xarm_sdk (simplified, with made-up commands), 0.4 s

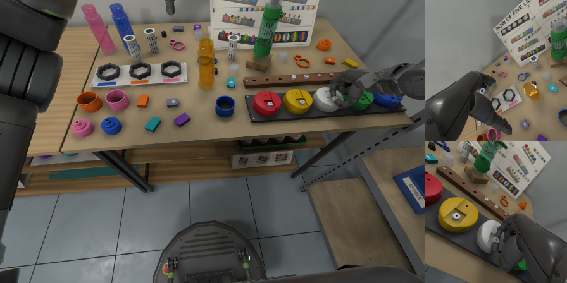R 497 -429 841, 7 0 -100, 100 0 7, 4, tips 18 33 106, 18 60 108, 7 44 64, -10 42 58, -22 41 52. L 604 26 1077, 0 0 -100, -100 0 0, 96, tips 15 12 123, 21 -106 124, 4 -106 125, -13 -107 122, -28 -104 102. Base. Camera 158 -11 1233, 50 -7 -86, -10 -99 2
right.set_servo_cartesian([496.8, -429.4, 840.6, 176.1, -0.2, 89.9])
right.set_gripper_position(36)
right.move_thumb(18.1, 33.0, 106.3)
right.move_index(18.2, 59.6, 108.2)
right.move_middle(6.7, 44.5, 64.5)
right.move_ring(-10.2, 41.9, 57.8)
right.move_little(-21.6, 40.9, 52.3)
left.set_servo_cartesian([603.9, 26.3, 1077.4, 179.9, 0.1, -90.0])
left.set_gripper_position(850)
left.move_thumb(15.0, 12.0, 123.1)
left.move_index(21.1, -105.6, 124.2)
left.move_middle(4.0, -106.2, 125.3)
left.move_ring(-12.6, -106.9, 121.5)
left.move_little(-28.2, -104.4, 102.2)
base.move(0.0, 0.0, 0.0)

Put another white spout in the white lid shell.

right.set_servo_cartesian([496.8, -429.3, 840.0, 176.2, -0.2, 89.9])
right.set_gripper_position(109)
right.move_thumb(18.0, 26.5, 106.1)
right.move_index(18.2, 66.3, 107.9)
right.move_middle(6.7, 44.5, 66.5)
right.move_ring(-10.2, 41.1, 58.8)
right.move_little(-21.6, 40.9, 53.3)
left.set_servo_cartesian([604.3, 26.2, 1077.2, 179.9, 0.1, -90.0])
base.move(0.0, -0.2, 0.0)
